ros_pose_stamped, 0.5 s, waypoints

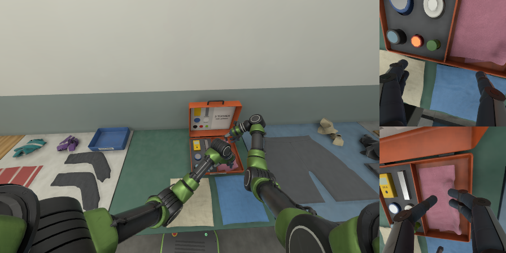R 658 -260 110, 10 20 -97, 10 -98 -19, 21, tips 0 -19 146, 12 18 147, -12 19 147. L 456 -175 94, -5 13 -99, 18 -97 -14, 126, tips 0 75 145, 12 -74 146, -12 -74 146. Base. Camera 113 1 852, 67 3 -75, 4 -100 0
right_pose: {position: {x: 0.6585, y: -0.2604, z: 0.1098}, orientation: {x: -0.993, y: -0.044, z: -0.056, w: 0.098}}
right_gripper: {position: 0.0207}
right_thumb: {thumb_x: 0.0000, thumb_y: -0.0193, thumb_z: 0.1455}
right_index: {index_x: 0.0115, index_y: 0.0182, index_z: 0.1469}
right_middle: {middle_x: -0.0115, middle_y: 0.0189, middle_z: 0.1470}
left_pose: {position: {x: 0.4556, y: -0.1746, z: 0.0938}, orientation: {x: -0.993, y: -0.092, z: 0.020, w: 0.068}}
left_gripper: {position: 0.1261}
left_thumb: {thumb_x: 0.0000, thumb_y: 0.0752, thumb_z: 0.1454}
left_index: {index_x: 0.0115, index_y: -0.0740, index_z: 0.1463}
left_middle: {middle_x: -0.0115, middle_y: -0.0743, middle_z: 0.1464}
base: {forward: 0.0000, left: 0.0000, turn_left: 0.000}

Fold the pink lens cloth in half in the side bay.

right_gripper: {position: 0.0206}
right_thumb: {thumb_x: 0.0000, thumb_y: -0.0190, thumb_z: 0.1454}
right_index: {index_x: 0.0115, index_y: 0.0185, index_z: 0.1470}
right_middle: {middle_x: -0.0115, middle_y: 0.0190, middle_z: 0.1472}
left_pose: {position: {x: 0.4558, y: -0.1679, z: 0.0715}, orientation: {x: -0.989, y: -0.102, z: 0.037, w: 0.100}}
left_thumb: {thumb_x: 0.0000, thumb_y: 0.0750, thumb_z: 0.1451}
left_index: {index_x: 0.0115, index_y: -0.0743, index_z: 0.1462}
left_middle: {middle_x: -0.0115, middle_y: -0.0742, middle_z: 0.1464}
